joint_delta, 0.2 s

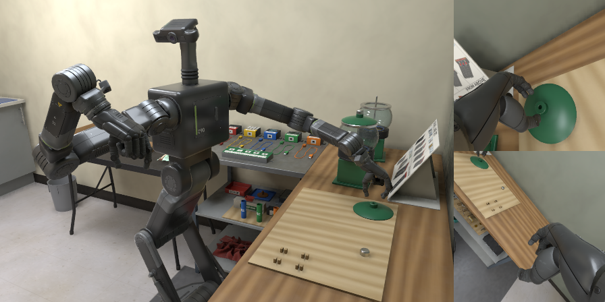R joints -36 76 85 103 106 -105 -20, 262 -508 404, 0 0 -100, 88 48 0, 36, tips 15 12 125, 15 81 126, 6 44 74, -10 41 66, -21 39 60. L joints 61 42 -67 74 37 -66 61, 613 332 80, 0 0 -100, -90 -43 0, 43, tips 15 -18 124, 24 -76 125, 6 -76 125, -10 -40 66, -21 -40 60. Torso joints 388. Base. Camera 938 -1013 718, -58 75 -33, 80 60 -2

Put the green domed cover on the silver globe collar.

R500500500500500500500499t501499500m500500500r500500500l500500500 L480492498482488531504501t500500500i500501500m500500500r500500500l500500500 B500500500
